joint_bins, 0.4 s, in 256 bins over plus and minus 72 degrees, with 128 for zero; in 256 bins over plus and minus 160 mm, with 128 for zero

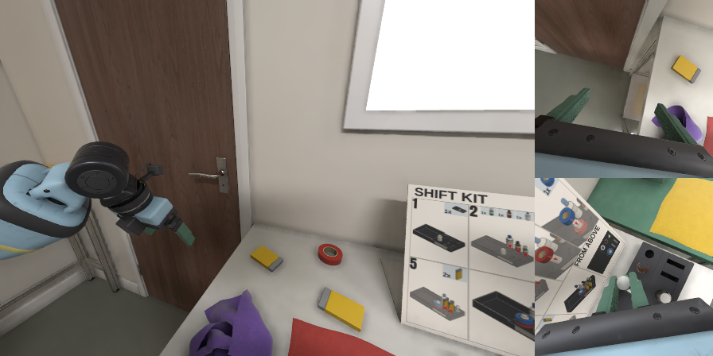R joints 154 74 -92 118 78 -110 88, 471 -449 212, 34 -38 -86, -77 -63 -3, 19. L joints 105 71 -44 122 80 -100 45, 493 370 150, 42 1 -91, 1 -100 0, 110. Torso joints 302. Base. Head 19 20. Camera 234 30 423, 89 31 -34, 33 -95 0

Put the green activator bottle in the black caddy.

120 147 129 119 116 136 106 0 128 128 128 128 128 128 128 255 128 128 128 128 128 128
